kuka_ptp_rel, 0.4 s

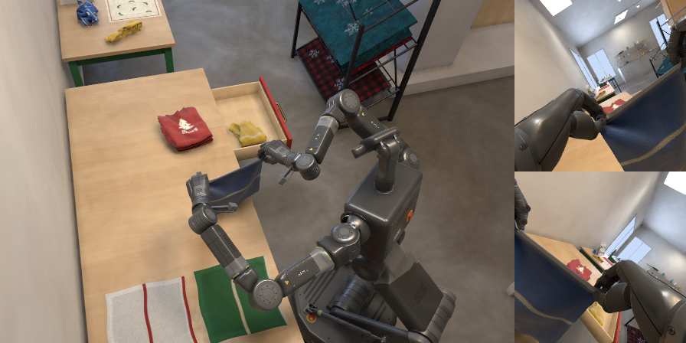R joints 132 -6 -93 99 56 -105 108, 485 117 1056, 52 -8 -85, 84 -13 53, 0, tips 16 44 122, 22 56 125, 4 53 124, -13 51 122, -27 53 110. L joints 84 74 -54 89 131 -47 -34, 578 339 1041, 37 -52 -77, -65 45 -62, 0, tips 15 -46 121, 20 -59 125, 4 -57 124, -12 -54 122, -28 -55 109. Torso joints 173. Base. Camera -104 1069 2383, 33 -52 -78, -80 -60 6

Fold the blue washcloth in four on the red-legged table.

R: PTP_REL {A1 -0.75, A2 0.41, A3 -0.82, A4 0.27, A5 -0.79, A6 0.56, A7 0.27}
L: PTP_REL {A1 -0.67, A2 -0.86, A3 -0.11, A4 -0.74, A5 -0.07, A6 0.47, A7 -0.83}
